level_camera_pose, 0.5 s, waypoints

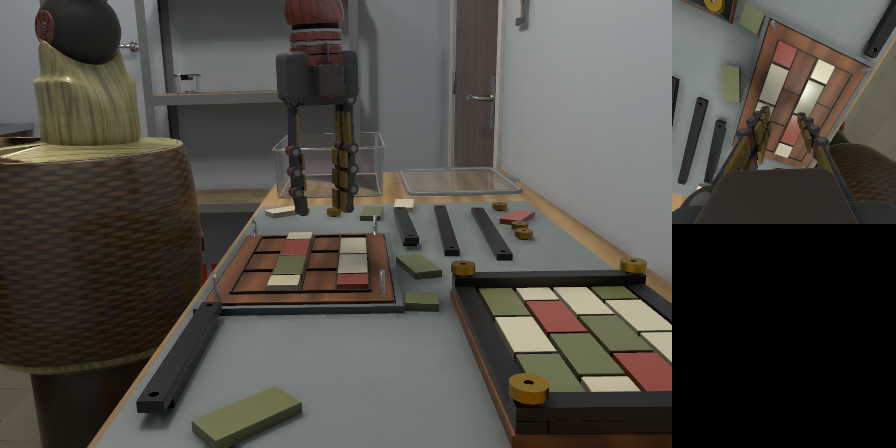R -22 155 775, 0 100 0, -92 1 -39, 44. Camera 268, -1 24 97, 100 3 0
R494539444500600500408501461044

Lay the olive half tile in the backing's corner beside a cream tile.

R511538424501600499446500416044
